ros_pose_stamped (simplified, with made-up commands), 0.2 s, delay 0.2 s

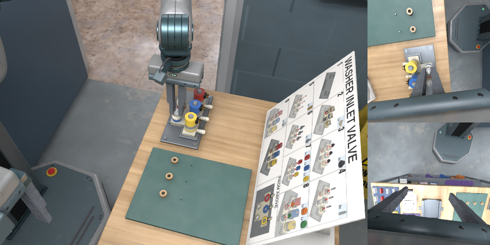R 475 -277 238, 0 0 -100, 0 100 0, 128. L 534 232 62, 0 1 -100, -99 -10 0, 14. Camera 777 -346 776, -23 59 -78, 93 36 0
right_pose: {position: {x: 0.4753, y: -0.2774, z: 0.2383}, orientation: {x: 0.000, y: -1.000, z: 0.000, w: 0.001}}
right_gripper: {position: 0.1280}
left_pose: {position: {x: 0.5344, y: 0.2323, z: 0.0618}, orientation: {x: -0.743, y: 0.669, z: 0.003, w: 0.002}}
left_gripper: {position: 0.0138}

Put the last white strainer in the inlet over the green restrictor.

right_pose: {position: {x: 0.4754, y: -0.2775, z: 0.2382}, orientation: {x: 0.000, y: -1.000, z: -0.001, w: 0.001}}
left_pose: {position: {x: 0.5344, y: 0.2322, z: 0.0884}, orientation: {x: -0.743, y: 0.669, z: 0.002, w: 0.003}}
